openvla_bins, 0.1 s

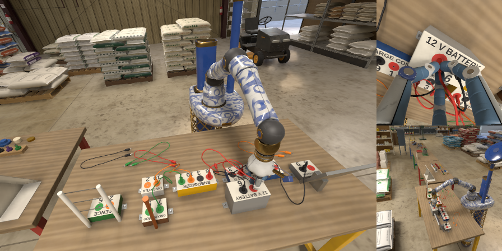R 258 220 648, 6 80 60, -98 15 -10, 4, tips 0 -8 146, 9 5 146, -10 7 146. Base. Camera 714, -6 -80 -60

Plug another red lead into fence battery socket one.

128 128 128 128 128 128 0 128 128 128 128 128 128 128 128 128 128 128 128
